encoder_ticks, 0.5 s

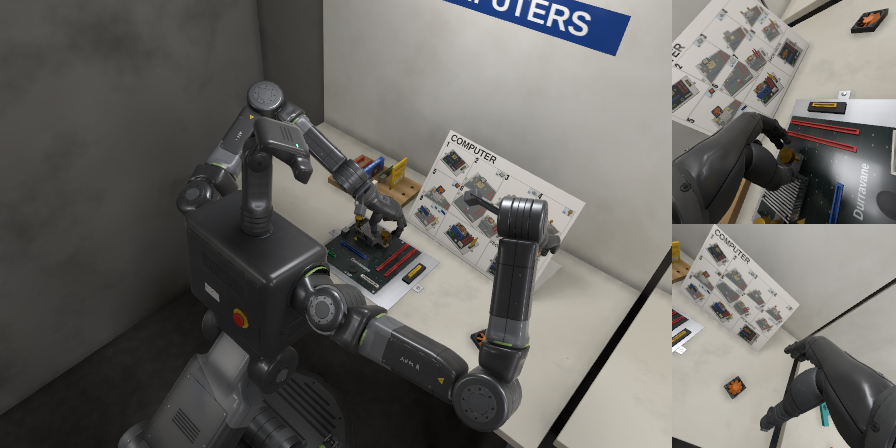R joints 147 86 -83 107 97 -108 22, 341 -444 334, 0 0 -100, 100 0 0, 96, tips 15 -12 123, 21 106 124, 4 106 125, -13 107 122, -28 104 102. L joints 120 20 -113 115 69 -46 64, 439 -48 67, 0 0 -100, -72 69 0, 33, tips 15 -22 124, 24 -71 125, 6 -71 125, -10 -41 66, -22 -39 59. Torso joints 204. Base. Camera -424 -666 1110, 53 49 -69, 69 -72 1
3720,3026,1099,3270,3148,822,2304,96,15,-12,123,21,106,124,4,106,125,-13,107,122,-28,104,102,3415,2276,763,3352,2829,1526,2775,33,15,-22,124,24,-71,125,6,-71,125,-10,-41,66,-22,-39,59,204,0,0,2048

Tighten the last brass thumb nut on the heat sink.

3720,3026,1100,3270,3148,821,2304,96,15,-12,123,21,106,124,4,106,125,-13,107,122,-28,104,102,3393,2090,825,3281,2868,1066,3429,33,15,-22,124,24,-71,125,6,-71,125,-10,-41,66,-21,-39,59,203,0,0,2048
